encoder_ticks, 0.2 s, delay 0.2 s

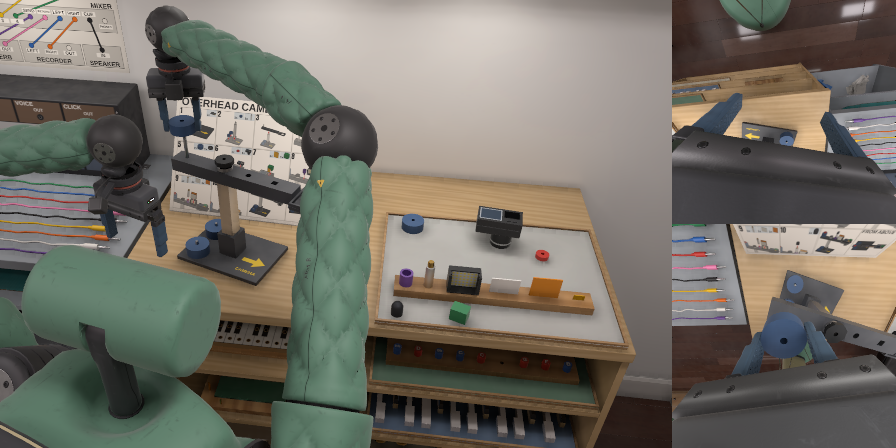R joints 128 -14 -100 61 -49 92 41, 670 396 327, 0 0 -100, 52 -85 0, 55. L joints 139 72 -100 141 129 -101 72, 393 301 237, 0 0 -100, 0 100 0, 110. Torso joints 472. Base. Camera -276 -446 966, 72 36 -59, 45 -89 2
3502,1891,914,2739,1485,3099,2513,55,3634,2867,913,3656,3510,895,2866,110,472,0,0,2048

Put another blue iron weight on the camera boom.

3498,1893,912,2749,1482,3091,2518,45,3634,2868,913,3657,3511,895,2866,110,472,0,0,2048
